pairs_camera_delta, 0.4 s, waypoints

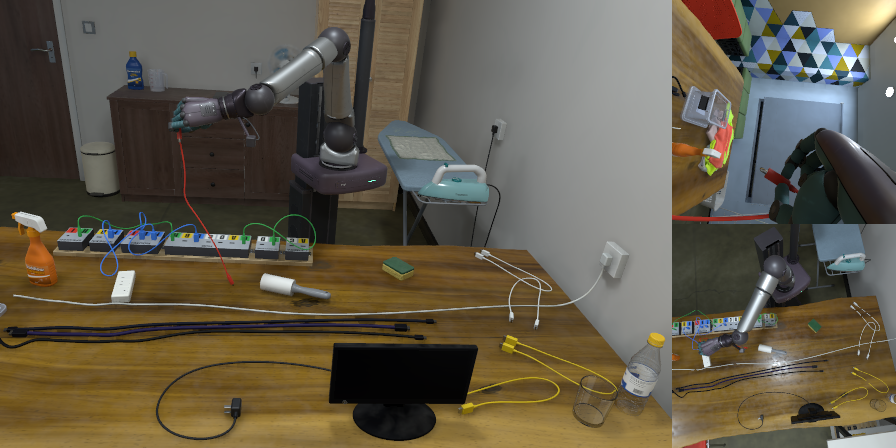R -420 -247 1340, -79 23 57, -56 10 -82, 0, tips 19 35 106, 19 55 108, 7 45 63, -10 43 56, -22 42 51. Base. Camera 1647, 7 -90 -43

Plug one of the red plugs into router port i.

position x=-4 y=+1 z=+0 rotation rx=+0.0 ry=+0.1 rz=+0.0 grip=+1 thumb thumb_x=+1 thumb_y=+10 thumb_z=-5 index index_x=+2 index_y=-9 index_z=-6 middle middle_x=+0 middle_y=-1 middle_z=+0 ring ring_x=+0 ring_y=+0 ring_z=+0 little little_x=+1 little_y=+0 little_z=+1 | base forward=+0 left=+0 turn_left=+0.0
